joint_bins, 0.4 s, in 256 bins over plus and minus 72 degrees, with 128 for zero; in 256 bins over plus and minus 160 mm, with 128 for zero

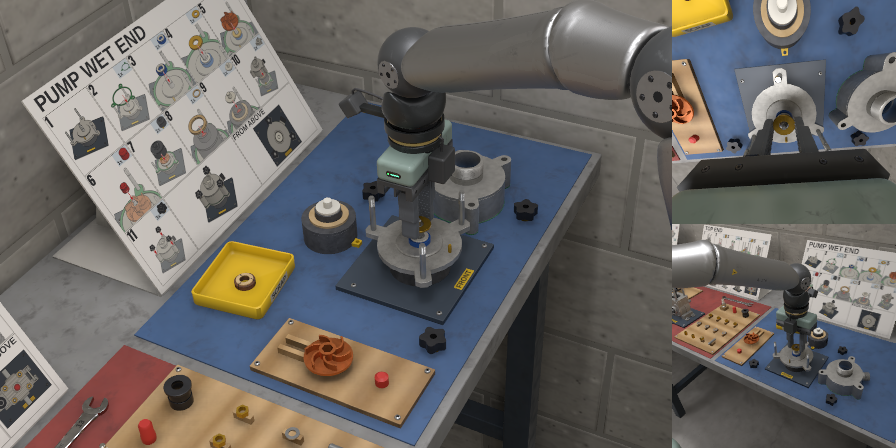R joints 43 24 20 92 -9 66 -20, 506 -244 948, 0 0 -100, -1 -100 0, 30. Torso joints 404. Camera 71 607 1714, 43 -65 -62, -87 -49 -8

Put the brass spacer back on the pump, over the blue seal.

128 130 127 130 127 124 128 0 128
